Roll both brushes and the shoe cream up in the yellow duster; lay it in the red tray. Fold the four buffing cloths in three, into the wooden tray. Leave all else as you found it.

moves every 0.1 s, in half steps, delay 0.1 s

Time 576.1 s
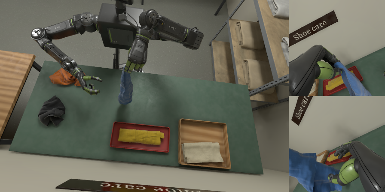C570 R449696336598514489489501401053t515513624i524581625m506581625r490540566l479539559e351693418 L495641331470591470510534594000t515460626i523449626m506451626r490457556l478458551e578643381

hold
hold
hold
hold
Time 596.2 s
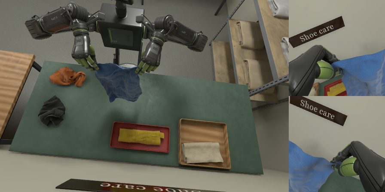C570 R458639332529585457490458410000t516542624i525549625m506545624r490543556l478542551e382647390 L507639327461585464510543590000t516459625i525449626m506455624r490457556l478458551e589652385

hold
hold
hold
hold
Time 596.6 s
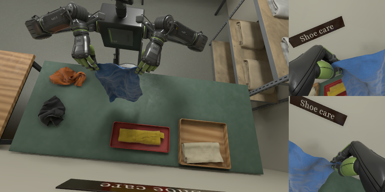C570 R458639332529585457490458410000t516542624i525549625m506545624r490543556l478542551e382647390 L507639327461585464510543590000t516459625i525449626m506455624r490457556l478458551e589652385

hold
hold
B500504500
B500509500
B501515500
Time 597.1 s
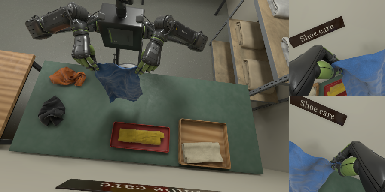C570 R459639332530585457490458410000t516542624i525549625m506545624r490543556l478542551e383647390 L508639327461585464510543590000t516459625i525449626m506455624r490457556l478458551e591652385

B501521500
R507498500 L507500500501500502500 B501527500
B501533500
B501538500
